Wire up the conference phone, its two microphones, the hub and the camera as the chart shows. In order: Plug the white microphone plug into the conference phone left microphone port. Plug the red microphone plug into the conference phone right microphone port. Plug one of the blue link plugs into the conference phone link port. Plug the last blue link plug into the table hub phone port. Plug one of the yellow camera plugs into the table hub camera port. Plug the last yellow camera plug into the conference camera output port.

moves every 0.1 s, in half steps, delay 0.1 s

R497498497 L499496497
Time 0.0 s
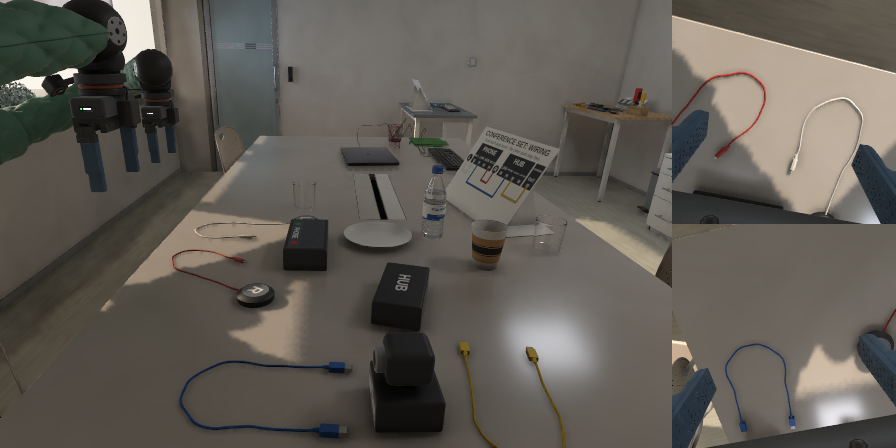C521 R413549423500600500499500600110e369513306 L389566539500600500499500600110e312530637

B502501500
R499498497 B508504500
L498498499 B516509500
B523513499
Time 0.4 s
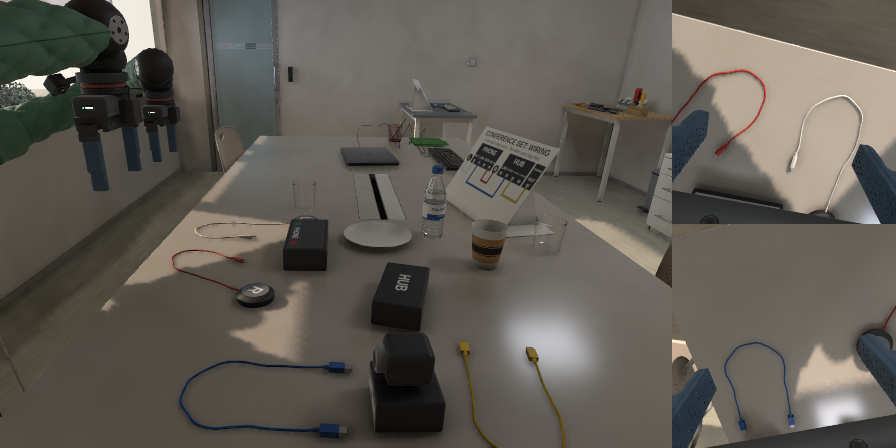C521 R414549424500600500499500600110e371513307 L390565539500600500499500600110e314530637

B529516499
B533517499
B536519499
B535519499
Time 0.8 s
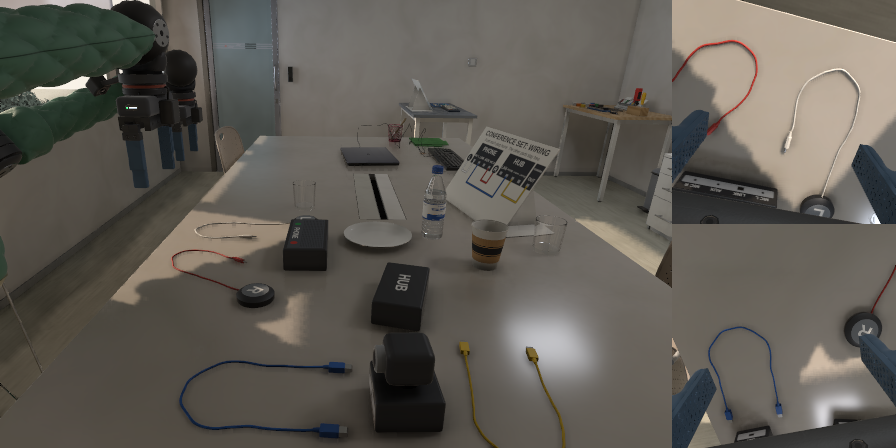C521 R428549431500600500500500600110e382513313 L403566546499600500499500600110e326530644

B533518500
B528515500
B522511499
B514507499
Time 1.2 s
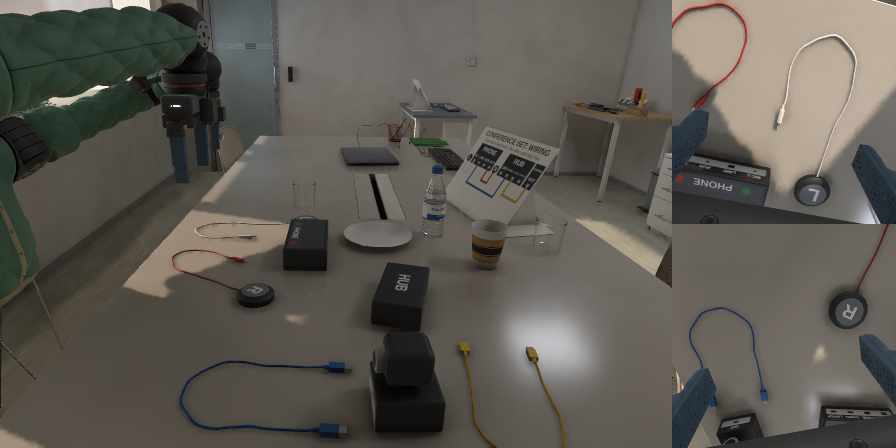C521 R440550437500600500500500600110e395513320 L416566553499600500499500600110e339530651

B506503500
hold
hold
hold
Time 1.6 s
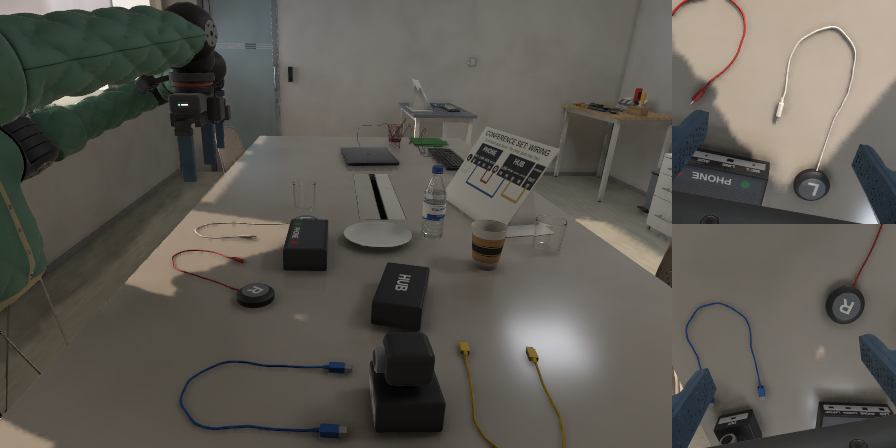C521 R442549438500600500500500600110e398513321 L418565554500600500499500600110e343530653

hold
hold
hold
L497496497
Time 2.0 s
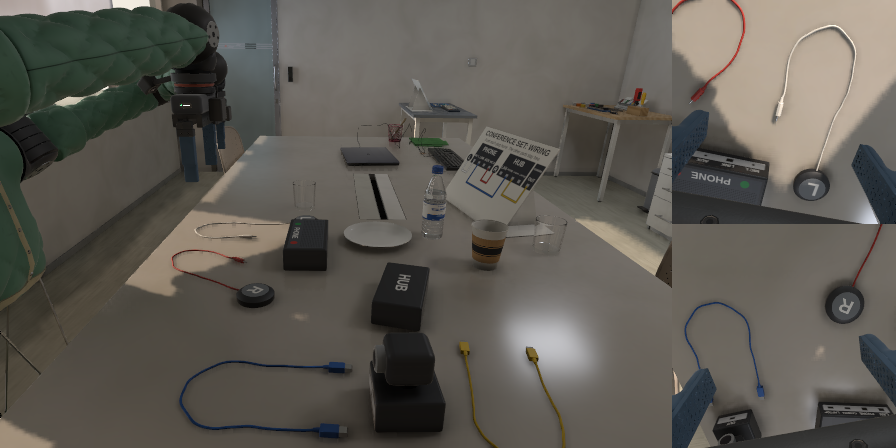C521 R442549438500600500500500600110e398513321 L419566554499600500499500600110e343530652

hold
hold
R499500502500500500460 L501502498500500500460
R507508517502498501460 L506520500500500500460
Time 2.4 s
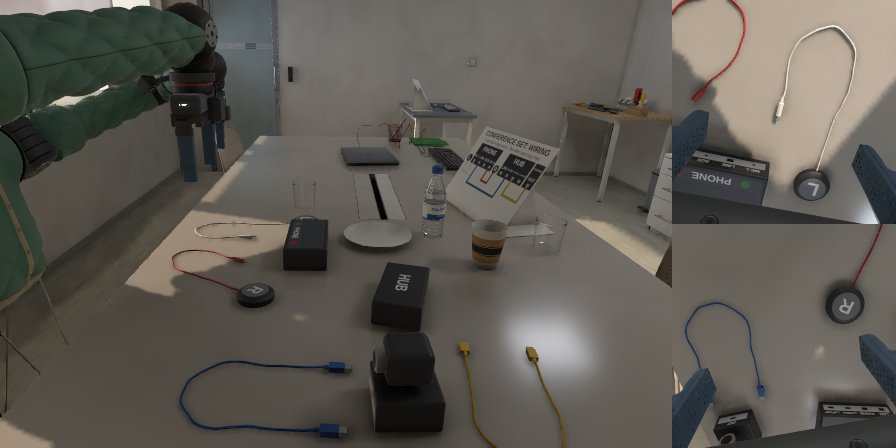C521 R442549438500600500500500600110e398513321 L418566554500600500499500600110e343530652

R518520535506496500460 L513546500500500500460
R531532559508494501500 L522574503500500500460
R541540575511492499500e553524556 L528594503500502500462e520522498
R546546585513490500500e557530563 L532606504e522522497
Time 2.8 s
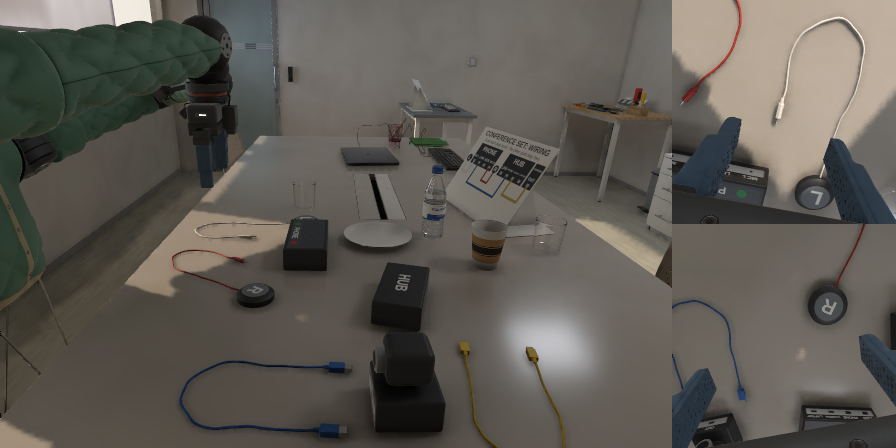C521 R447554447499600504497496600106e403515326 L422577554499600500499500600054e344533653

R545546587515490501460e555534563 L533606502e527522494
R543548586515490501460e556540567 L531604502501500498500e530526493
R543546586513490500460e553542568 L528596503e530522493
R543546586513490500460e551544569 L522574503
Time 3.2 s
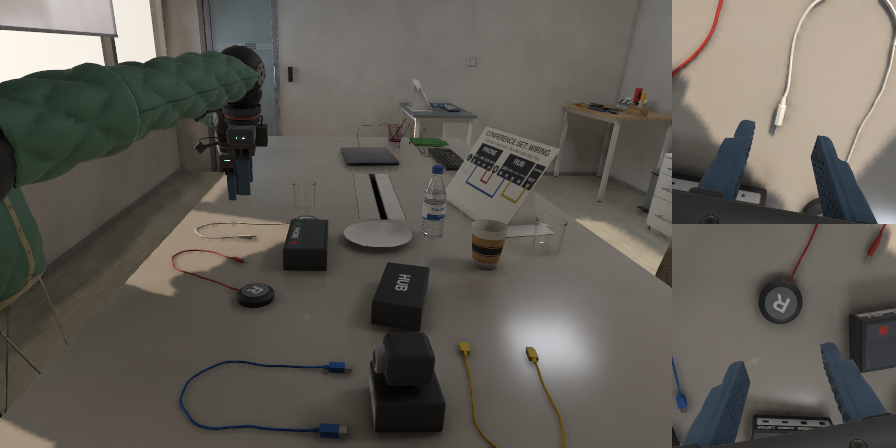C521 R457565466497599513489487599044e414521339 L429600555499600500500500600044e348538652

R544546588515490501466e549546573 L515550501
R543546586515490501500e546548572 L506522500
R544546588515490501500
R543544586513492500500 L499496497
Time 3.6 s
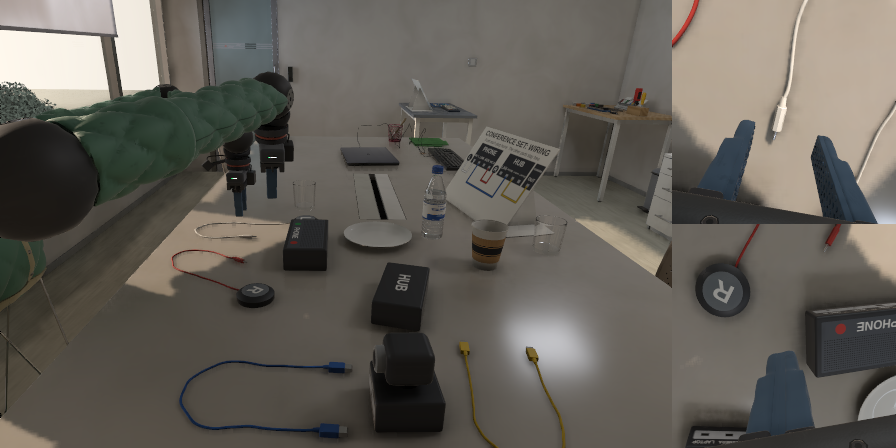C521 R467575484494598521482478596000e423529353 L432610556499600500500500600044e351541651

R543546586513492500500
R546544585515490501500
R545546587515490501500e532554587
R545546587512490502500e529552592
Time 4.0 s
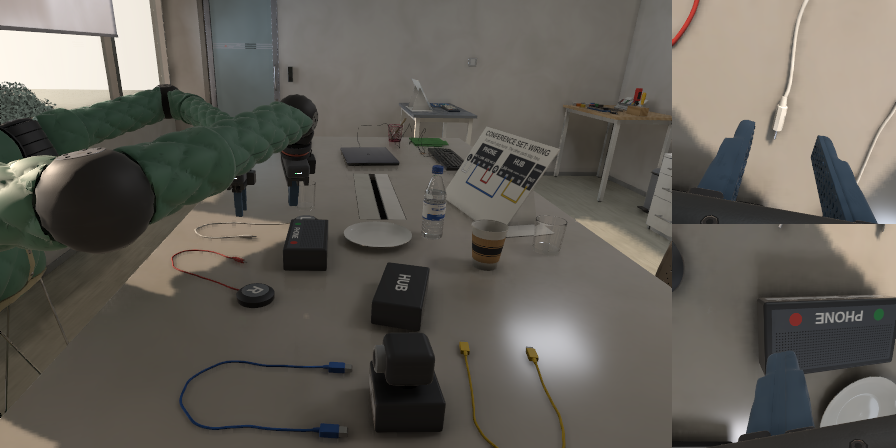C521 R476585502491595529477469592000e431539368 L432610556500600500500500600044e351541651

R545544587512490502500e525554595
R542542582512492502500e520556591
R538538576512492502500e515550587
R529530558511494499500e513544576
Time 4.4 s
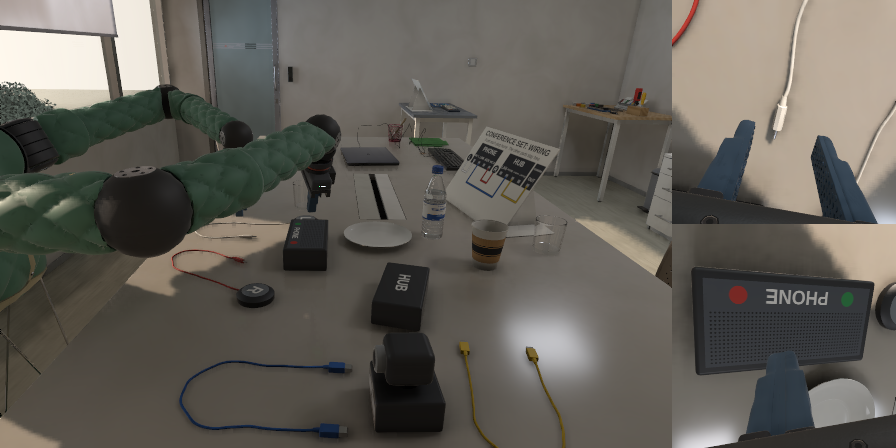C521 R486595521487592536471462588000e436548385 L432610556500600500500500600044e351541651

R519518538507496498500e508534553
R511508518504498499500e503522535 Le509502497
Re503510524
hold
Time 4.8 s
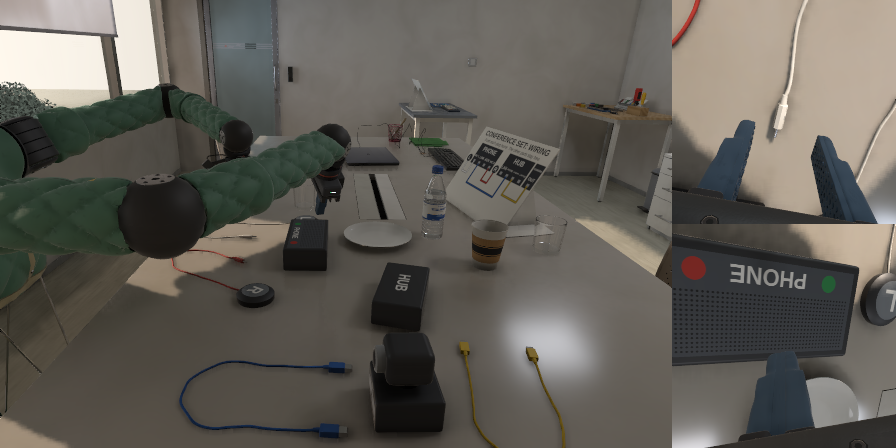C521 R490599528485591539469458585000e437553395 L432610556500600500500500600044e351540651

hold
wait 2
R497494497 L497496497
L497494497
R497494497
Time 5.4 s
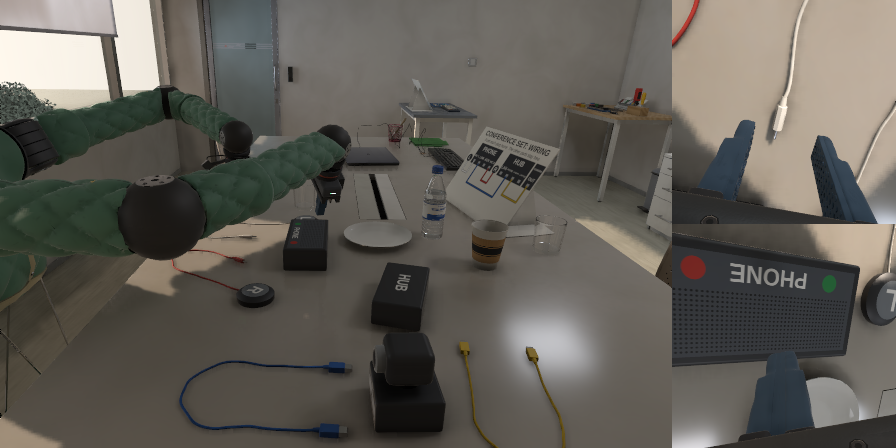C521 R490599528485591540469458585000e437553395 L432610556500600500500500600044e351541651

R497496497
hold
hold
L501516498501502498489
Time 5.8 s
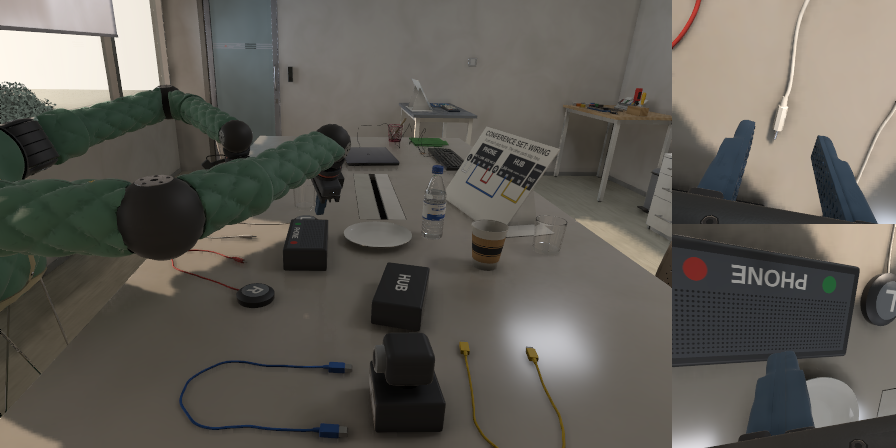C521 R490599528485591540469458585000e437553394 L432610556500600500500500600044e351541651

L505536497
L509556497e527512490
L514564496e532512487
L509558497500500500500e527512490
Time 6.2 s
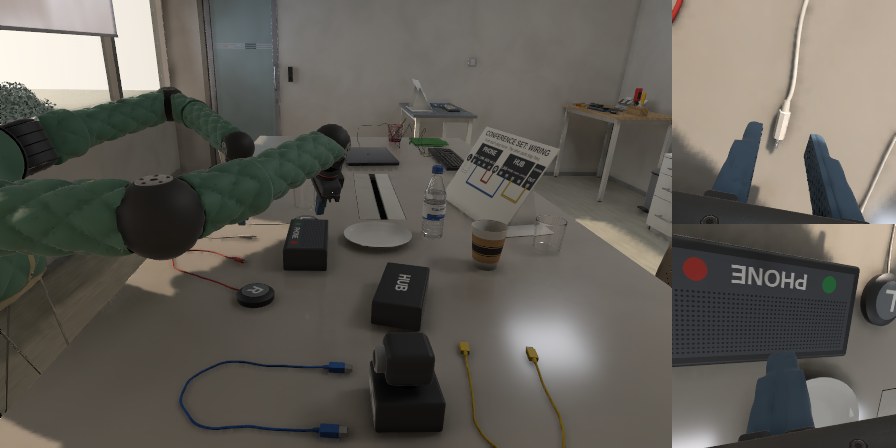C521 R490599528485591540469458585000e437553394 L434619556500600500501500600033e353542651

L505548497
L501532498
L498524499
L496512499
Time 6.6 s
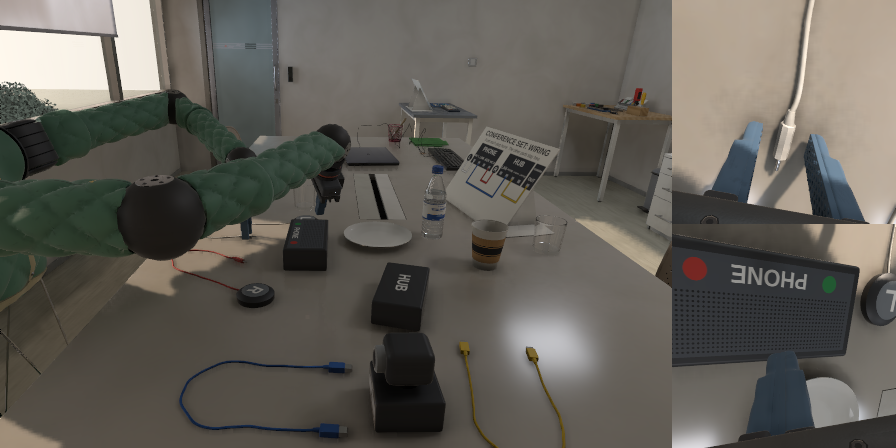C521 R490599528485591540469458585000e437553394 L435629556500600500501500600033e356545650

L499502497
hold
hold
L499500497500500500467
hold
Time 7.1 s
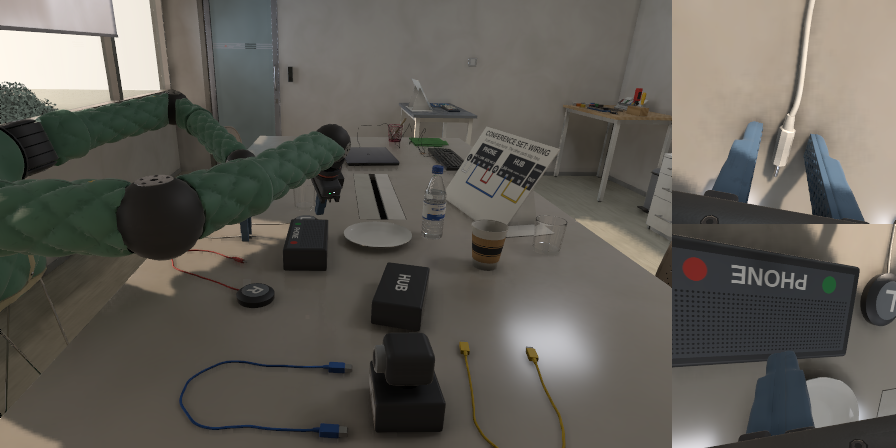C521 R489599528485591540469458585000e437553394 L435629556500600500501500600033e356545650

hold
hold
hold
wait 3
R499502516 L501480496
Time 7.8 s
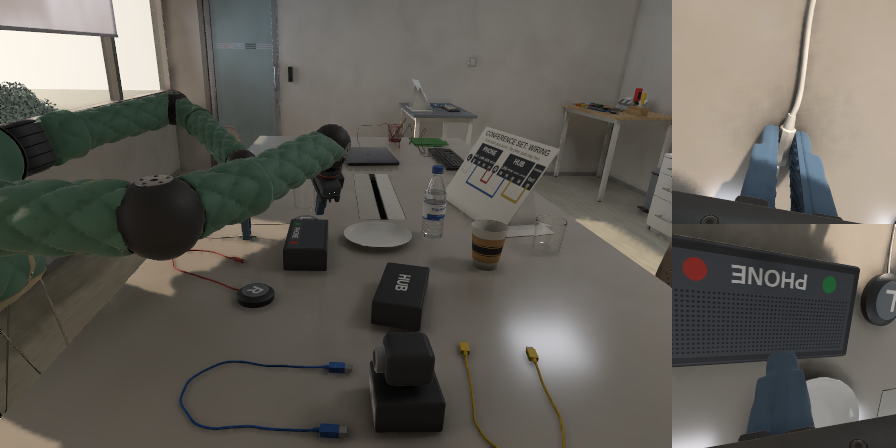C521 R489599528485591540469458585000e437553394 L435629555500600500501500600010e357545650

R498510537 L508464494
R496520562 L536462487
R497526573 L564474477500498500500e564478466
R498536563 L577488471e577480458
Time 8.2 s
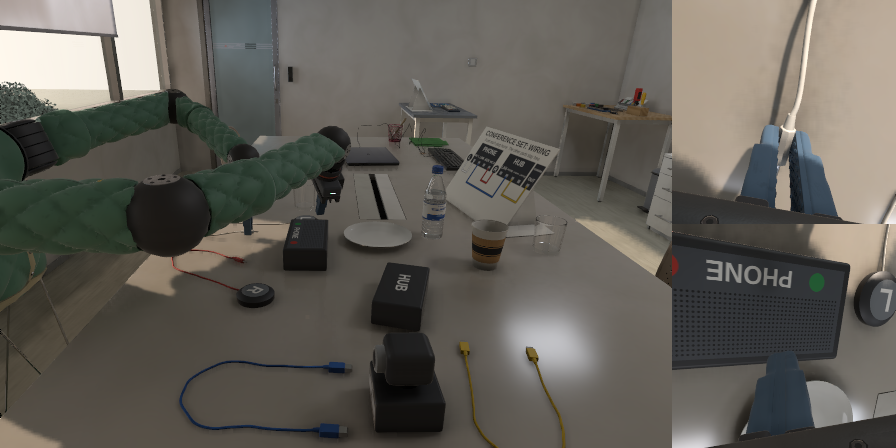C521 R490601535485591540469458585000e437555401 L439625555500600500501500600010e358544649

R499544542 L575496472e573486457
R498540518 L557500481
R494534504 L538498487
R496522499 L519496494
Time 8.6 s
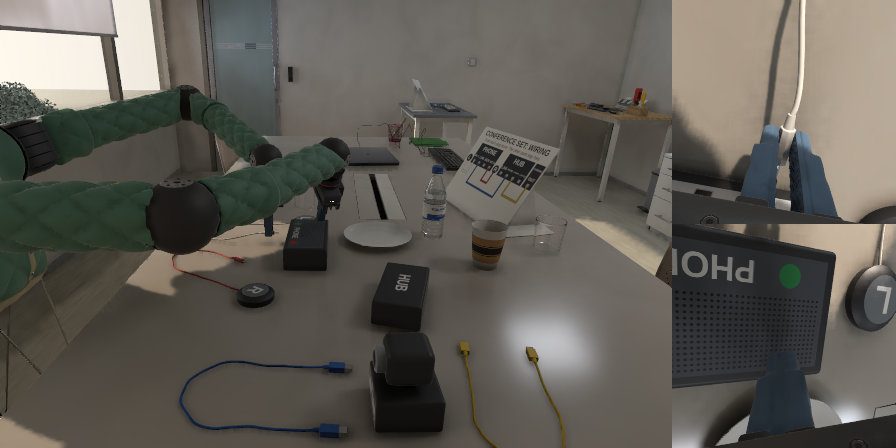C521 R490611545485591539469458585000e437559411 L454624550499600500500500600010e372540641

R496516499 L505496497
R498514499
R498520499
hold
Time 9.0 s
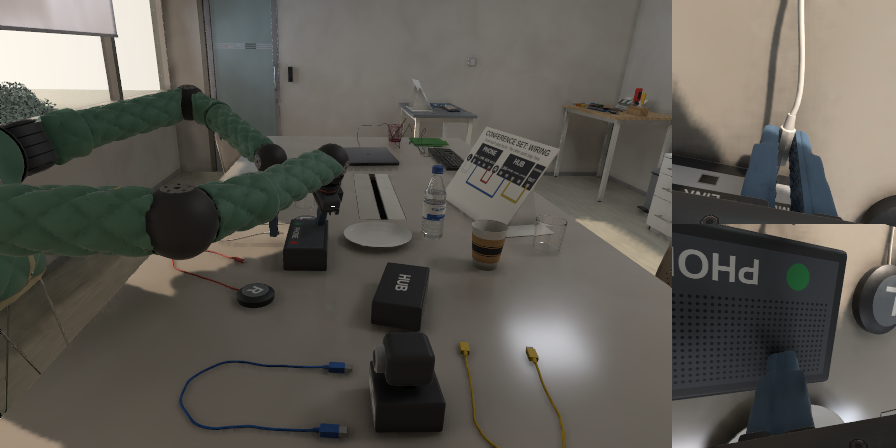C521 R490613545486591540469458585000e437561411 L456624549500600500500500600010e373540640

hold
hold
L505498497
L511498497
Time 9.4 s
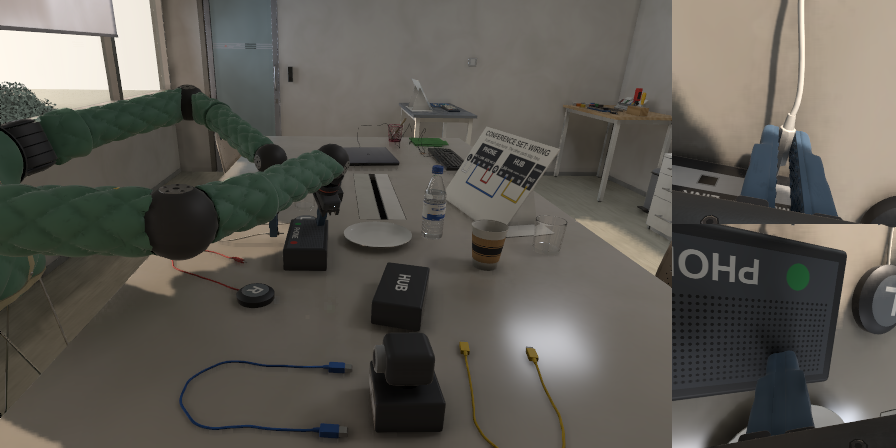C521 R490613545485590540469457585000e437561411 L456624549500600500500500600010e374540640

L517498499
L517498499
L513498498
L509496497
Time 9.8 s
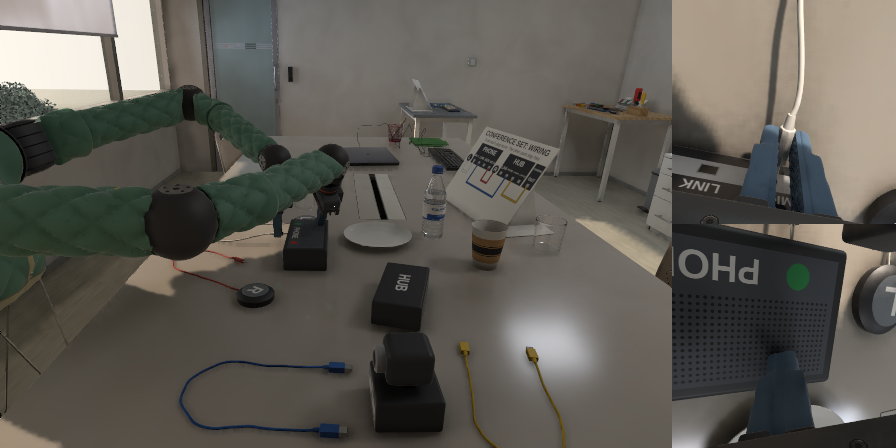C521 R490613545485590540469457585000e437561412 L460624549500600500500500600010e376540639

L509496499
L509496499
L507496498
hold
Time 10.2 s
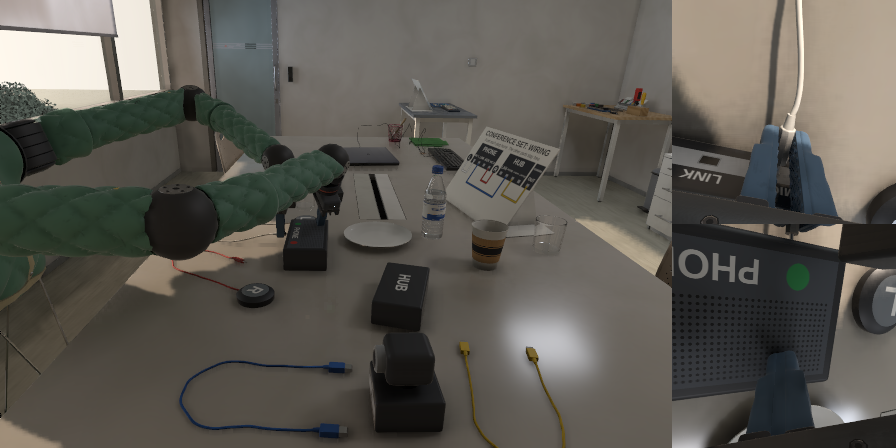C521 R490613545485590540469457585000e437561412 L461625549500600500500500600010e377540638

hold
L509496499
L515496499
L517498499
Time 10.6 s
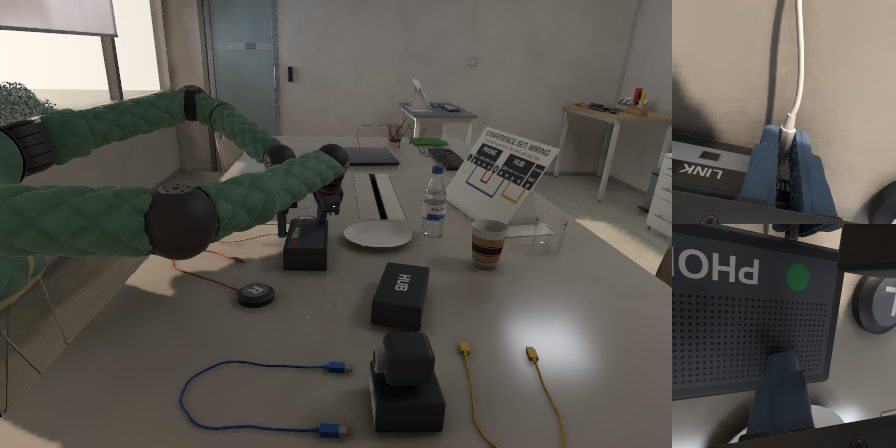C521 R490613545485590540469457585000e437562412 L463624549499600500500500600010e377540637

L518498497
L520498498
L515498499e514498490
Le511496491
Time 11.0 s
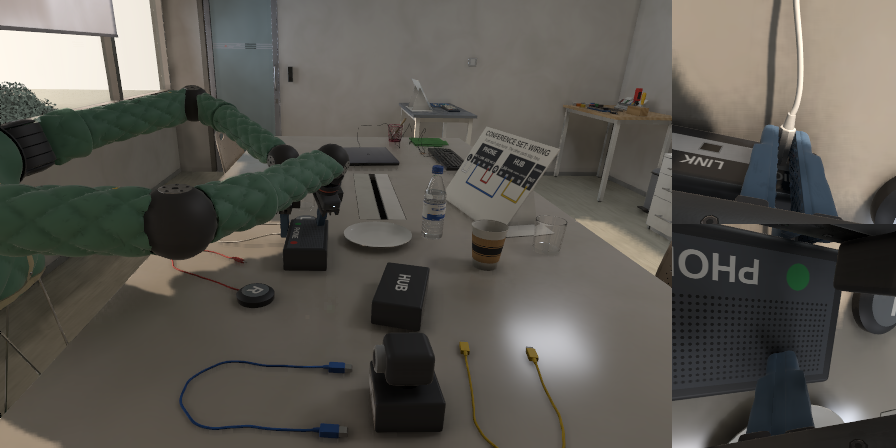C521 R490613545486590540469457585000e437562412 L464624549498600500500500600010e379540636

hold
L513496498
hold
R496522499 L511496497
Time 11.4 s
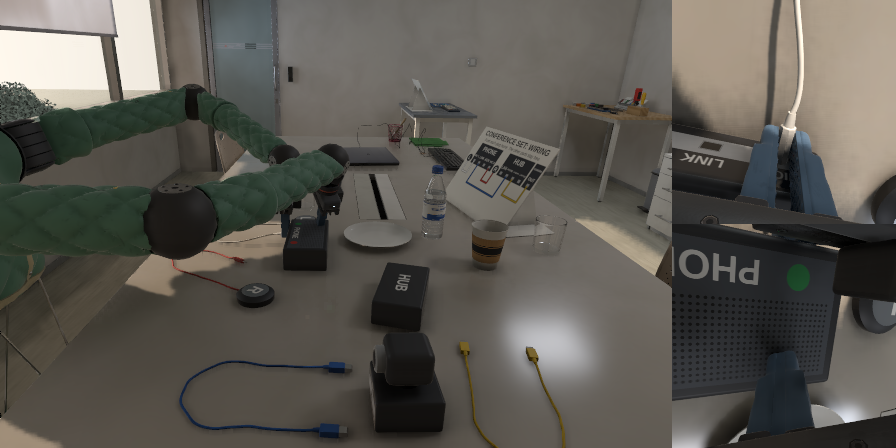C521 R490613545486590540469457585000e437562412 L465625549498600500500500600010e380539636

L503496497
L497496497
hold
L497496497
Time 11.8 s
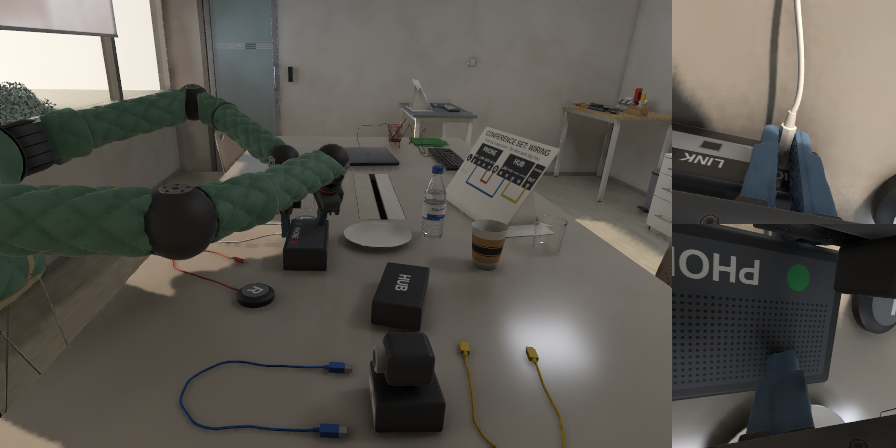C521 R490613545485590540469457585000e437561412 L465625549499600500500500600010e379540636

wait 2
R496510499 L497496497500500500524
R496496499
R496476499
R496456499
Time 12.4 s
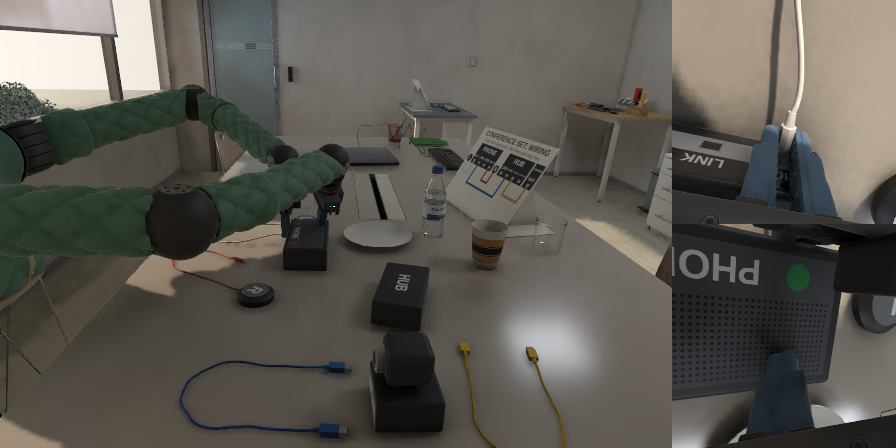C521 R490613545485590540469457585000e437561411 L465625549500600500500500600016e379540636

R497460497
R497480497
hold
hold
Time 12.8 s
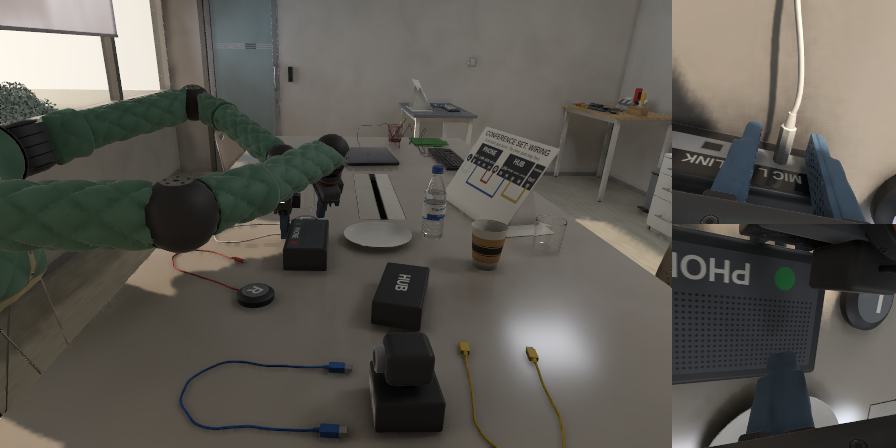C521 R489607545485591540469458585000e437558411 L464624549500600500500500600034e378539637

hold
hold
hold
R499478489 L494474498
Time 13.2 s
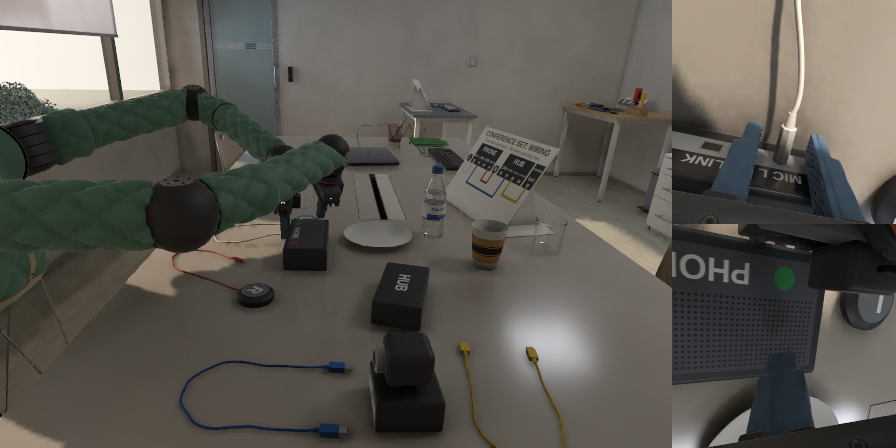C521 R490608545485591540469458585000e437558411 L464625549500600500500500600034e378539637

R502458480 L492450499
R506442464 L487424496
R506440449 L480414491500504500500e491476501
R504456425e499486451 L464434469500516500500e499478496
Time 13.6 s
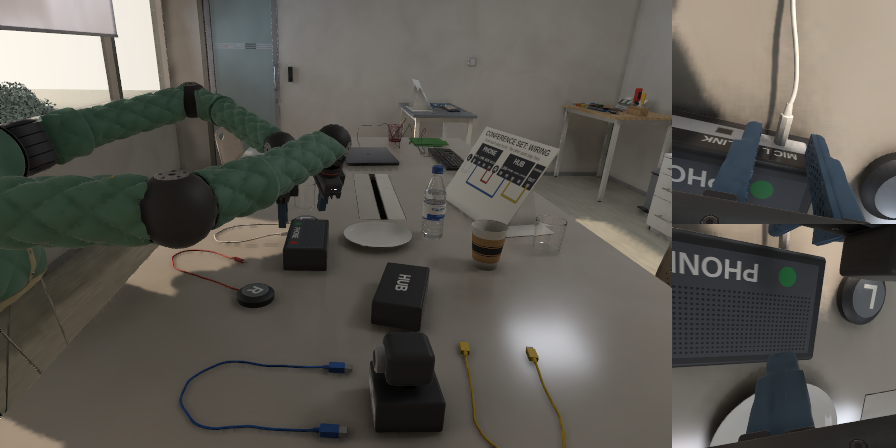C521 R491599540485591540469458585000e437555408 L463613549500600500500500600034e376537638

R499484409 L451466446500526500500e512488489
R497502396 L441492430500534500500e522496484
R496506398 L440500427500536500500
R494506397 L438504427500538500500
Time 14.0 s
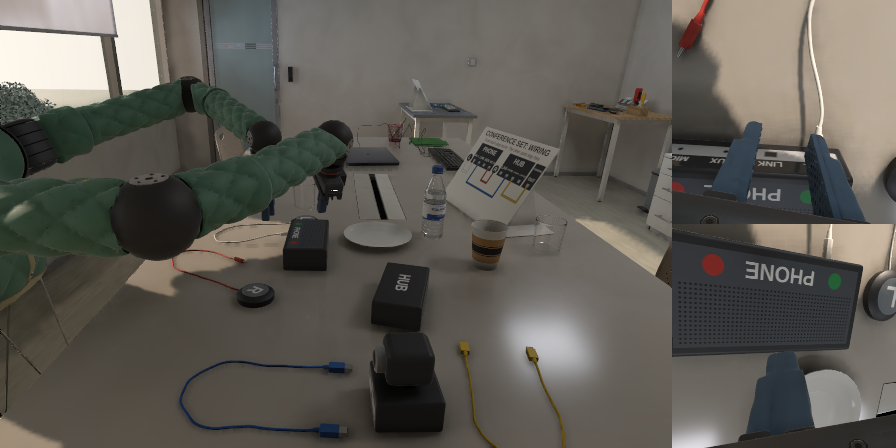C521 R491596522486591540469458585000e437552391 L453607538500600500520500598034e376533637

R494506399 L436504426500538500500
R494504403 L439504429500536500500e534496473
R495504412 L446504436500532500500
R495502431500502500500 L456502449500526500500
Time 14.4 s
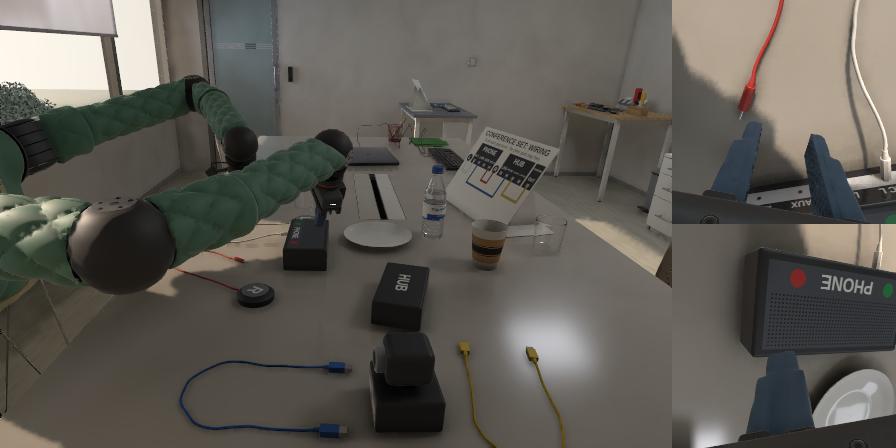C521 R490598501486591540469458585000e433554372 L440609523501600500545500589034e381532633

R495502452 L470502465499518502500
R497500478 L485500482499508502500
hold
hold
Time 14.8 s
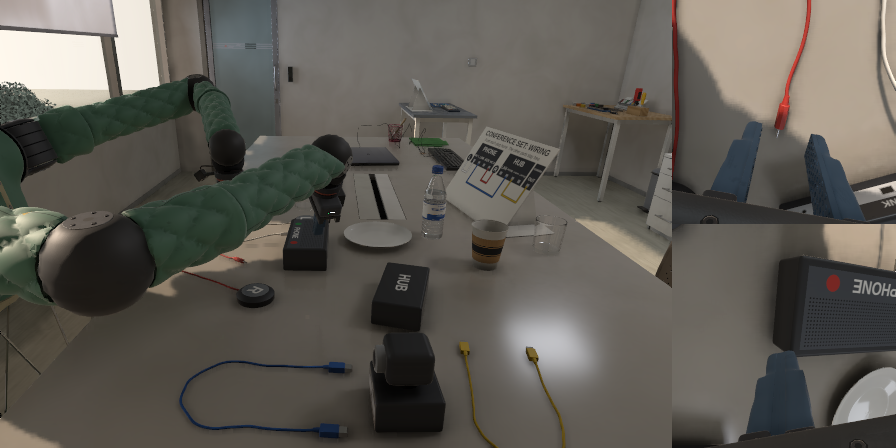C521 R490599493486591540469458585000e431555363 L435609517500600500554500584034e385531630

hold
L499516496
L504536493
L507556492e527526484
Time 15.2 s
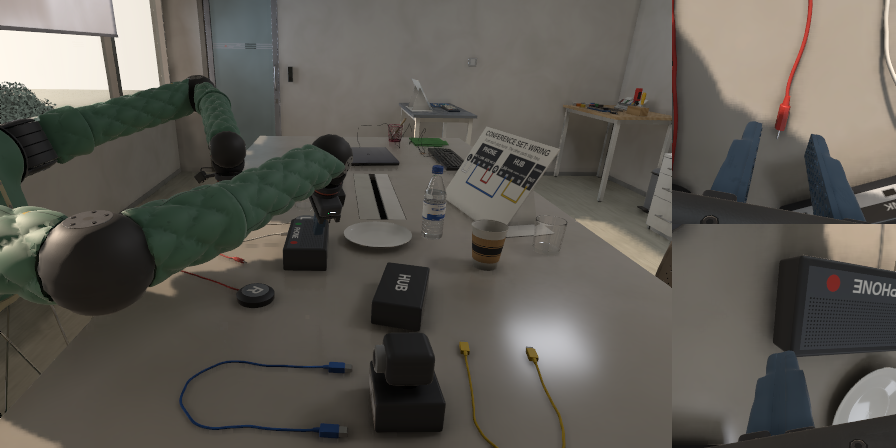C521 R490599493486591540470458585000e431555363 L435612517500600500554500584034e385532630

L509564492e527526484
L504558493
L501546496
L499532497
